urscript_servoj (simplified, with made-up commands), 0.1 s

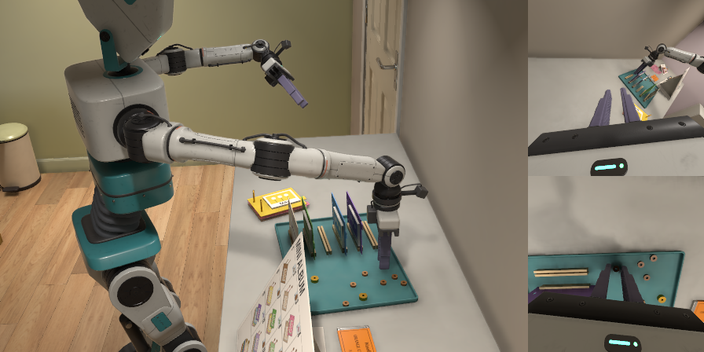R joints 90 50 -117 52 -73 69 -153, 544 -496 837, 0 0 -100, -48 -88 0, 24. L joints 81 34 -78 54 -41 67 -32, 636 94 1050, 12 -88 -46, -67 -41 61, 22. Torso joints 381. Base. Camera -197 -1456 1761, 35 80 -49, 90 -43 -6
right: servoj([1.5697, 0.8764, -2.0356, 0.8996, -1.2701, 1.2107, -2.6682])
right: rq_move(207)
left: servoj([1.4100, 0.5962, -1.3563, 0.9395, -0.7116, 1.1721, -0.5623])
left: rq_move(210)
set_torso([0.381])
set_base([0.000, 0.000, 0.0000])

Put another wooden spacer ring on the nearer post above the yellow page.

right: rq_move(254)
